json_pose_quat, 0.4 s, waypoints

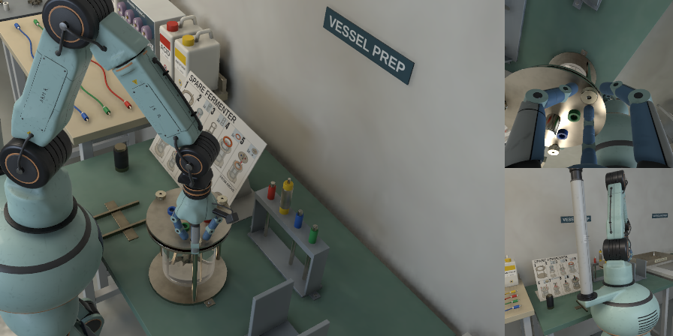R 244 -275 1014, -1 -1 -100, -100 2 1, 39, tips 0 -28 147, 24 13 146, -24 14 147. Base. Camera -228 -1088 2036, 46 61 -65, 84 -54 8
{"arm": {"position": [0.244, -0.275, 1.014], "rotation": [0.006, 0.702, -0.712, 0.003], "gripper": 0.039, "thumb": [0.000, -0.028, 0.147], "index": [0.024, 0.013, 0.146], "middle": [-0.024, 0.014, 0.147]}, "base": [0.000, 0.000, 0.000]}

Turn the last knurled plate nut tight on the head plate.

{"arm": {"position": [0.243, -0.273, 1.014], "rotation": [0.003, 0.908, -0.419, 0.001], "gripper": 0.040, "index": [0.025, 0.014, 0.146], "middle": [-0.025, 0.014, 0.147]}}
